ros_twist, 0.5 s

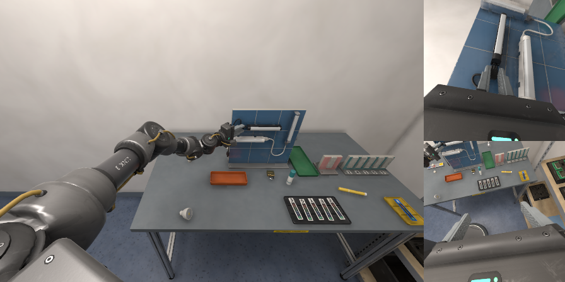R 297 -397 578, 65 19 -73, 39 -91 11, 110. L 843 229 280, 90 -44 1, 0 -1 -100, 17. Base. Head 26 37. Camera 128 39 744, 72 36 -60, 45 -90 0

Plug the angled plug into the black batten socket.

right_twist: {linear: {x: 0.000, y: 0.000, z: 0.000}, angular: {x: 0.00, y: 0.00, z: 0.00}}
right_gripper: {position: 0.110}
left_twist: {linear: {x: -0.003, y: -0.005, z: -0.001}, angular: {x: 0.03, y: 0.00, z: -0.02}}
left_gripper: {position: 0.000}
cmd_vel: {linear: {x: 0.000, y: 0.000}, angular: {z: 0.000}}
head: {pan: 0.00, tilt: 0.00}
